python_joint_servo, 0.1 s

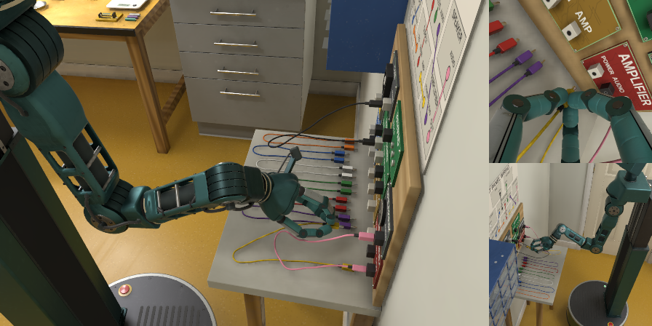R joints 10 3 117 36 -84 53, 557 -17 74, 83 -14 -54, 8 -93 36, 5, tips 0 -12 153, 5 3 149, -12 7 153. Torso joints 649. Camera 447 -539 746, -6 72 -69, 100 3 -6
arm.servo_j([0.169, 0.046, 2.044, 0.623, -1.459, 0.932])
arm.gripper.move(0.005)
arm.move_thumb(0.000, -0.012, 0.153)
arm.move_index(0.005, 0.003, 0.149)
arm.move_middle(-0.012, 0.007, 0.153)
torso.move(0.649)

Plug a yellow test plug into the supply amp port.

arm.servo_j([0.080, 0.071, 2.004, 0.648, -1.378, 0.999])
arm.gripper.move(0.000)
arm.move_thumb(0.000, -0.006, 0.149)
arm.move_index(0.004, 0.002, 0.148)
arm.move_middle(-0.005, 0.002, 0.149)
